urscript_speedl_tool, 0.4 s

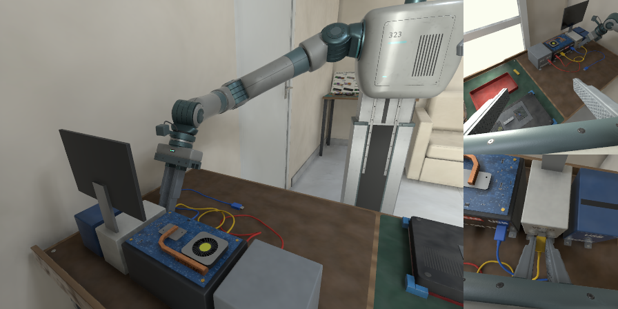R -190 340 516, -26 88 -40, -84 0 54, 19. L 480 -6 425, -72 64 -27, -44 -12 89, 128. Base. Camera 400, -2 36 93, 100 5 0

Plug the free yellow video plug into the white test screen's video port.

speedl(in_tool([0.028, 0.000, 0.015, 0.00, 0.00, 0.00]), a=5) # right
rq_move(255) # right
speedl(in_tool([0.000, 0.000, -0.001, 0.00, 0.00, 0.00]), a=5) # left
rq_move(0) # left
set_base([0.000, 0.000, 0.000])
